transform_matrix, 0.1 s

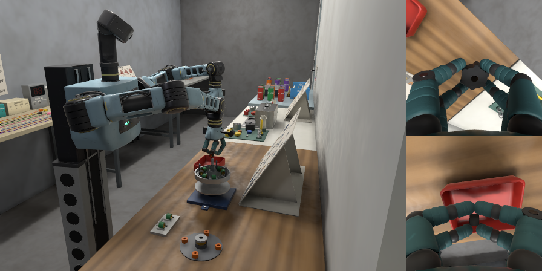R 424 143 56, 0 -1 -100, -36 -93 1, 0, tips 19 -7 108, 19 7 108, -19 10 110, -19 -10 109. L 397 368 183, 0 0 -100, -49 87 0, 18, tips 18 15 129, 19 -20 131, -19 -14 129, -19 20 131. Base. Camera 570 -1043 517, -15 94 -30, 99 16 0
right matrix: 0.933 -0.360 -0.003 0.424 -0.360 -0.933 -0.008 0.143 0.000 0.008 -1.000 0.056; gripper: 0.000; thumb: 0.019 -0.007 0.108; index: 0.019 0.007 0.108; middle: -0.019 0.010 0.110; ring: -0.019 -0.010 0.109
left matrix: -0.873 -0.487 -0.001 0.397 -0.487 0.873 -0.003 0.368 0.002 -0.002 -1.000 0.183; gripper: 0.018; thumb: 0.018 0.015 0.129; index: 0.019 -0.020 0.131; middle: -0.019 -0.014 0.129; ring: -0.019 0.020 0.131
base: 0.000 0.000 0.000

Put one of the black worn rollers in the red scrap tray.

right matrix: 0.933 -0.360 0.005 0.424 -0.360 -0.933 0.000 0.144 0.005 -0.001 -1.000 0.048; thumb: 0.019 -0.006 0.107; index: 0.019 0.006 0.107; middle: -0.019 0.007 0.107; ring: -0.019 -0.006 0.107
left matrix: -0.873 -0.487 -0.001 0.397 -0.487 0.873 -0.003 0.368 0.003 -0.002 -1.000 0.183; gripper: 0.003; thumb: 0.018 0.014 0.128; index: 0.020 -0.013 0.129; middle: -0.018 -0.013 0.128; ring: -0.018 0.012 0.128
